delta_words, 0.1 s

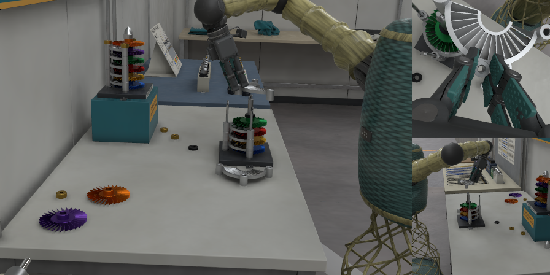R 102 310 1537, 39 92 9, 22 0 -98, 18. Base. Camera 579, 1 30 95, 100 -3 0

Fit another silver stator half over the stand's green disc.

R right 2 up 15 away 52 tipaway 1 cw 6 tipright 1 close 18 B500500500
